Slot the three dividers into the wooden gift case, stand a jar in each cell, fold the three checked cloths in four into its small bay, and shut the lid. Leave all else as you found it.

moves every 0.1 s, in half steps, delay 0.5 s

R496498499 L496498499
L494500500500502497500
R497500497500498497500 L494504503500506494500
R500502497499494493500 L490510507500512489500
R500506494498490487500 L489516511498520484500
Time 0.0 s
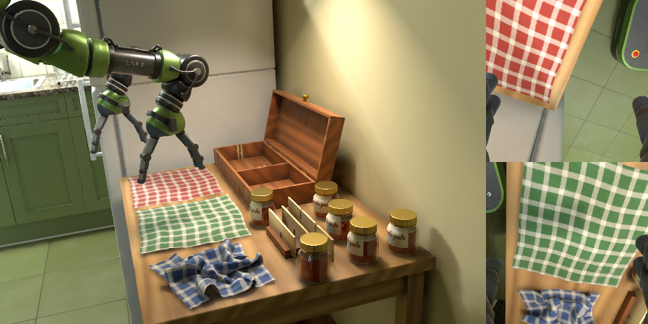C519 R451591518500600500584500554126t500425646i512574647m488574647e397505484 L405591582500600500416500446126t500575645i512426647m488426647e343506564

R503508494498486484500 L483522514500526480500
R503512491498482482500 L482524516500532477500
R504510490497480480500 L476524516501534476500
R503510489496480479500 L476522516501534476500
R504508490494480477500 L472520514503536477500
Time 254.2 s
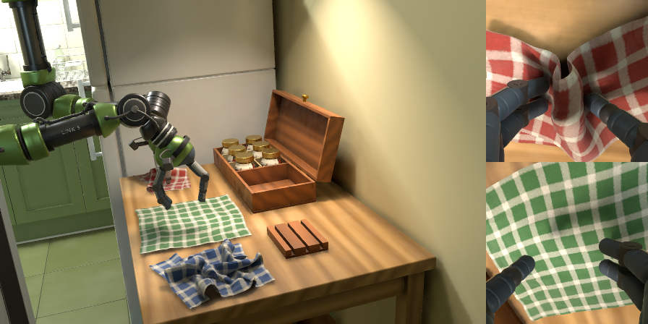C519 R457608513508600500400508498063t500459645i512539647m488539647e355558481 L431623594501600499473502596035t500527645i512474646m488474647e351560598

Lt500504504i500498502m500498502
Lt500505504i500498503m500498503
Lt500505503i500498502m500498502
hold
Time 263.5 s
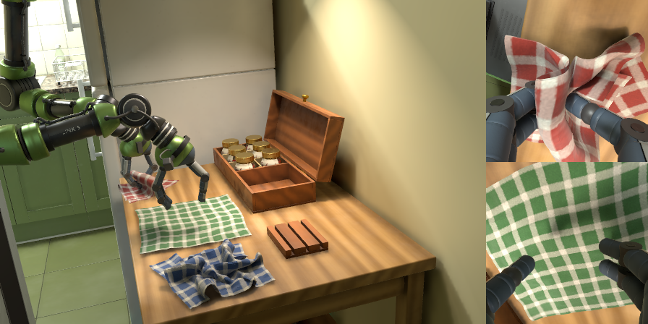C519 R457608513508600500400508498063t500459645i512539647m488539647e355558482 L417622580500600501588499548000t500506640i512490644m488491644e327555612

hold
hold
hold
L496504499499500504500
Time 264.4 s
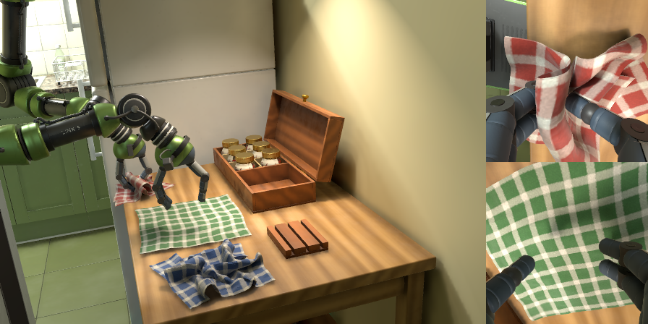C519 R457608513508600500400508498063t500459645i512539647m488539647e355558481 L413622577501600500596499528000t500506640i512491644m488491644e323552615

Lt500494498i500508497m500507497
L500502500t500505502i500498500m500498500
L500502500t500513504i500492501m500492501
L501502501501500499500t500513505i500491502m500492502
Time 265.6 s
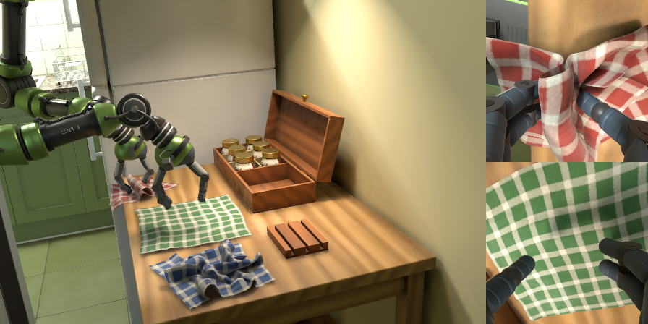C519 R457608513508600500400508498063t500459645i512539647m488539647e355558481 L413623577497600499596503528023t500519645i512479647m488481647e323553614

L506506503500500500500
L506504503t500508500i500496500m500493500
L506504503m500494500
L506504503t500505500i500495500m500491500
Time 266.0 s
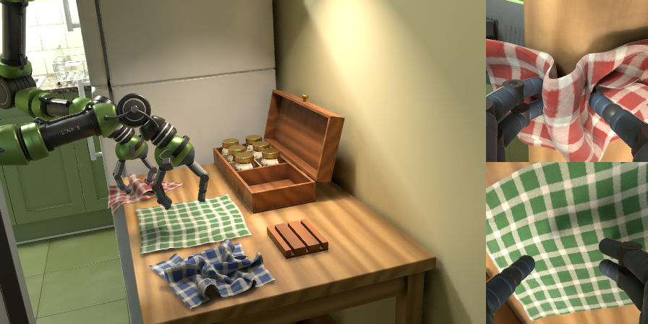C519 R457608513508600500400508498063t500459645i512539647m488539647e355558481 L414623578498600500596502528043t500532645i512469647m488474647e324553614

L506504503t500503500i500495500m500492500
L506504503t500504500i500493500m500490500
L507504501t500502500
L507504501t500504500i500492499m500491499
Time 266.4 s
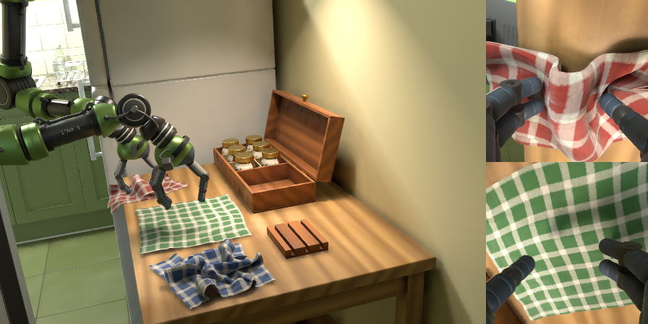C519 R457608513508600500400508498063t500459645i512539647m488539647e355558481 L415623578499600500596501528057t500542645i512467647m488469647e324553613

L506504503i500493499
L506504503t500505500i500492499m500492499
L507504504500500500500i500498500m500499500
L509502503t500506501i500498501m500500501
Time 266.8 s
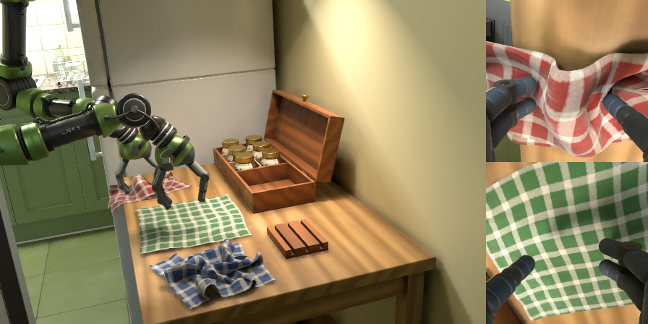C519 R457608513508600500400508498063t500459645i512539647m488539647e355558481 L416623578499600500596501528067t500545645i512462647m488461647e324554612

L509502503i500500501
L507502501t500507501i500497501m500498501
L506504503t500505500
L506504503t500506499i500495500m500495500
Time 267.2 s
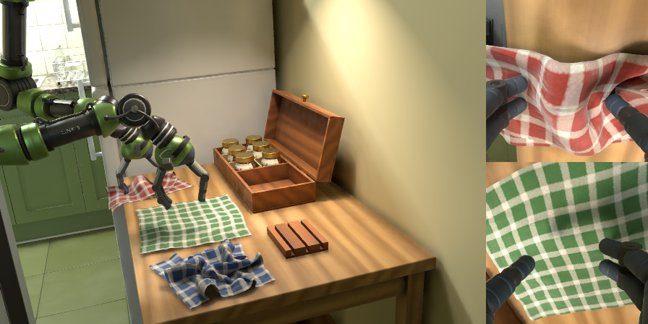C519 R457608513508600500400508498063t500459645i512539647m488539647e355558481 L418623579499600500596501528078t500548645i512454646m488452646e325554611

L506504503
L506504503t500506500i500493500m500493500
L506504503501500499500t500504500i500494500
L506502503i500495500m500495500
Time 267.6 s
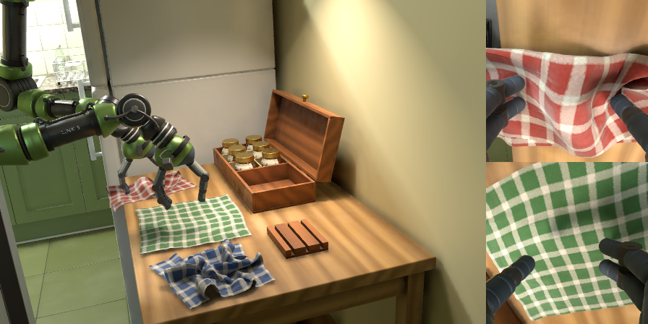C519 R457608513508600500400508498063t500459645i512539647m488539647e355558481 L419623579499600500596501528085t500553646i512451647m488451647e325554610

Lt500500501i500499500m500499500
Lt500489502i500508501m500508501
L500502500500500500500t500478501i500517501m500517501
Lt500467498i500525500m500525500
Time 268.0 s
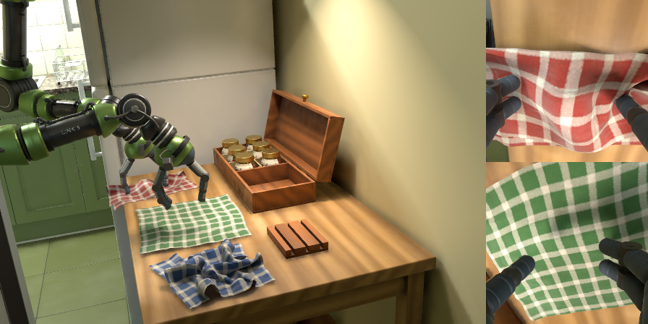C519 R457608513508600500400508498063t500459645i512539647m488539647e355558481 L420623579499600499596501528096t500559645i512446647m488446647e326555609

Lt500472497i500522499m500523499
L499506501t500480496i500519497m500519497
Lt500489497i500515497m500516497
Lt500495499i500511499m500511499
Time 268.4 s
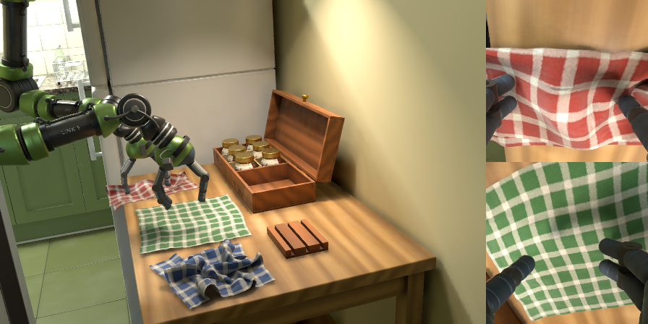C519 R457608513508600500400508498063t500459645i512539647m488539647e355558481 L421623580499600500596501528099t500559646i512443647m488443647e326555609

Lt500499501i500505501
hold
Lt500501502i500501501m500501501
Lt500502501
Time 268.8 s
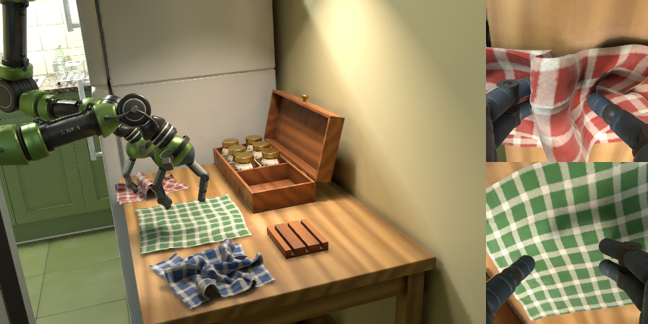C519 R457608513508600500400508498063t500459645i512539647m488539647e355558481 L421623580499600500596501528042t500527644i512468646m488468646e327555609

Lt500502501
hold
hold
Lt500502501i500500501m500500501
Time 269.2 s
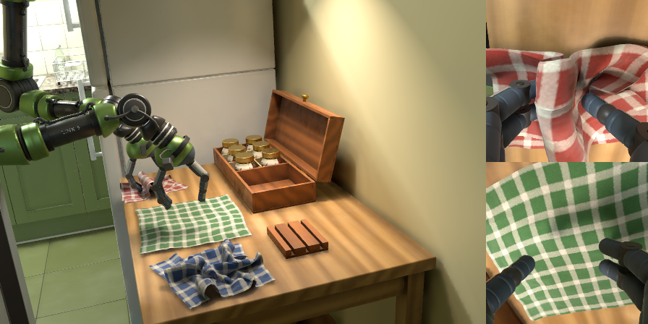C519 R457608513508600500400508498063t500459645i512539647m488539647e355558482 L421623580499600500596501528028t500523644i512477645m488478645e327555609

hold
L497504500
L494504497
L490504496
L484504496
L480504495
L477504495
L476504493
L474504495
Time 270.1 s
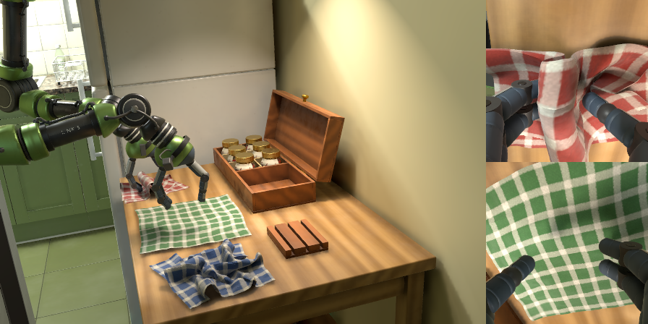C519 R457608513508600500400508498063t500459645i512539647m488539647e355558482 L421623580499600500596501528029t500524645i512478646m488479646e326555609

L476504493
L477504495
L479504496
L482504496
